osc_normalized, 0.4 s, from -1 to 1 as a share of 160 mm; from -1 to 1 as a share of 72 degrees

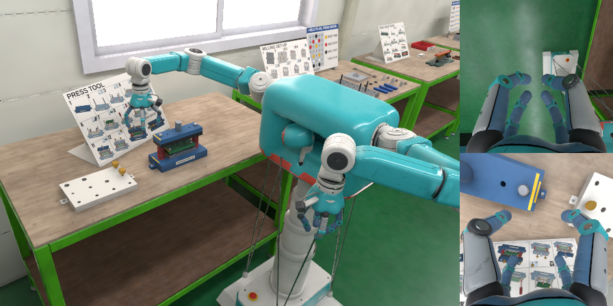R 446 -490 167, 1 7 -100, 88 -47 -2, 94, tips 0 -54 123, 53 0 123, 0 54 123, -54 0 123. L 401 290 214, 2 0 -100, 67 -74 1, 26, tips 0 20 123, 19 0 123, 0 -19 123, -19 0 123. Base. Camera 997 606 801, -57 -63 -53, -76 64 7

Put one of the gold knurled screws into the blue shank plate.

[0.097, 0.046, 0.033, -0.039, 0.010, 0.054, -0.49, 0.000, 0.000, 0.000, 0.000, 0.000, 0.000, 0.000, 0.000, 0.000, 0.000, 0.000, 0.000, 0.000, 0.000, 0.000, 0.000, 0.000, 0.000, 0.59, 0.000, 0.000, 0.000, 0.000, 0.000, 0.000, 0.000, 0.000, 0.000, 0.000, 0.000, 0.000, 0.000, 0.000, 0.000]
